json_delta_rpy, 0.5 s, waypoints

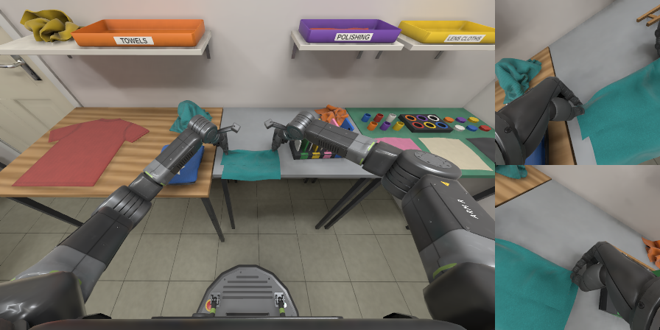R 634 -120 32, -7 21 -98, 100 1 -7, 0, tips 16 39 123, 16 54 124, 7 45 63, -10 43 56, -22 42 51. L 615 93 32, -7 -17 -98, -100 0 7, 0, tips 15 -40 126, 16 -54 126, 6 -45 63, -10 -43 56, -22 -42 51. Base. Head 0 47. Camera 107 0 564, 63 0 -78, 0 -100 0

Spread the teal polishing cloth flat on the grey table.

{"right": {"position": {"x": 0.4, "y": -0.9, "z": 2.5}, "grip": 0.11, "thumb": {"thumb_x": -1.0, "thumb_y": -12.6, "thumb_z": 1.1}, "index": {"index_x": -1.0, "index_y": 13.2, "index_z": 1.1}, "middle": {"middle_x": 0.0, "middle_y": -0.5, "middle_z": 5.7}, "ring": {"ring_x": 0.0, "ring_y": -1.6, "ring_z": 5.2}, "little": {"little_x": 1.0, "little_y": -2.0, "little_z": 5.0}}, "left": {"position": {"x": -0.5, "y": 0.3, "z": 2.4}, "grip": 0.08, "thumb": {"thumb_x": 0.3, "thumb_y": 13.0, "thumb_z": -1.0}, "index": {"index_x": -1.0, "index_y": -11.7, "index_z": -0.9}, "middle": {"middle_x": 0.0, "middle_y": 1.7, "middle_z": 7.9}, "ring": {"ring_x": 0.1, "ring_y": 1.9, "ring_z": 7.3}, "little": {"little_x": 1.0, "little_y": 2.0, "little_z": 5.0}}, "base": {"forward": -0.1, "left": 0.0, "turn_left": 0.0}}
